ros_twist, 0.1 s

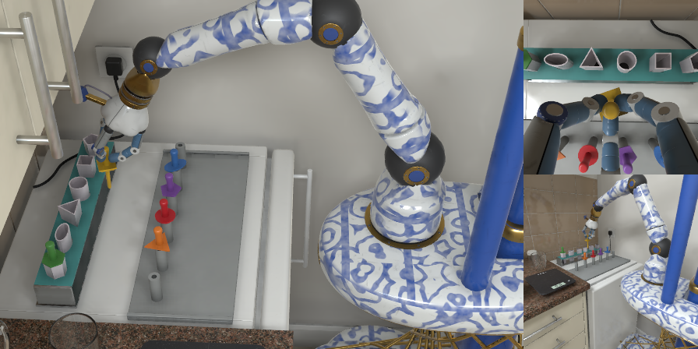R 654 -17 1052, 45 3 -89, -43 -87 -24, 10, tips 0 -13 146, 11 6 146, -12 7 146. Base. Camera 278 1157 2091, 4 -74 -68, -100 -6 0

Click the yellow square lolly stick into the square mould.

twist: {linear: {x: 0.116, y: -0.198, z: 0.000}, angular: {x: -0.01, y: 0.06, z: -0.72}}
gripper: {position: 0.000}
thumb: {thumb_x: 0.000, thumb_y: 0.000, thumb_z: 0.000}
index: {index_x: 0.000, index_y: 0.000, index_z: 0.000}
middle: {middle_x: 0.000, middle_y: 0.000, middle_z: 0.000}
cmd_vel: {linear: {x: 0.000, y: 0.000}, angular: {z: 0.00}}
